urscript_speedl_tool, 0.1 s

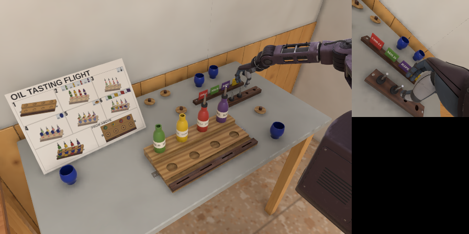R 304 665 992, 0 100 0, -55 0 83, 31, tips 12 17 104, 20 61 106, 5 61 105, -8 33 56, -18 33 50. Base. Camera 766, 0 66 75, 100 0 0

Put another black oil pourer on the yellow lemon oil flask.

speedl(in_tool([-0.004, 0.003, 0.017, 0.05, -0.05, -0.01]), a=5)
rq_move(158)
set_thumb([0.000, 0.000, 0.000])
set_index([0.000, 0.000, 0.000])
set_middle([0.000, 0.000, 0.000])
set_ring([0.000, 0.000, 0.000])
set_little([0.000, 0.000, 0.000])
set_base([0.000, 0.000, 0.00])
